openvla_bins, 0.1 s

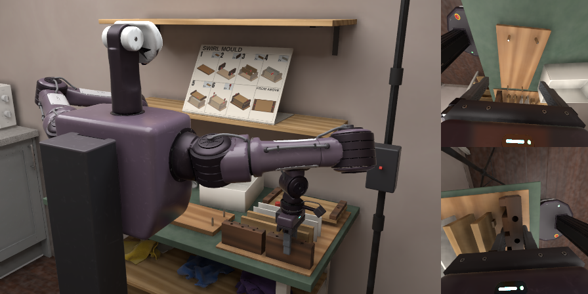R 210 303 1270, 0 95 30, -51 26 -82, 31. L -202 100 1555, 37 92 7, 51 -27 82, 110. Base. Camera 1588, 0 -95 -30

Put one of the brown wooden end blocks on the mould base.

128 128 128 128 128 128 0 128 128 128 128 128 128 255 128 128 128
